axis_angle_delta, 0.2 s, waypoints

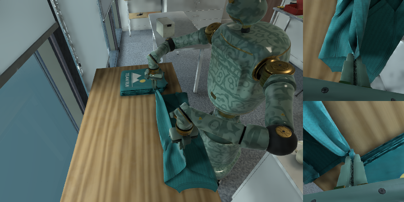R 472 -207 907, 0 0 -100, 86 -51 0, 3. L 479 291 936, -1 1 -100, -100 4 1, 3. Base. Camera 694 682 1617, -16 -72 -68, -97 25 -4

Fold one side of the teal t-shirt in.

right position: 0.1 0.0 0.0; rotation: -0.65 0.75 -0.16 0.1; gripper: 0.5
left position: 0.1 0.1 -0.1; rotation: -0.34 0.94 0.06 0.1; gripper: 0.5
base: 1.1 0.8 -1.1
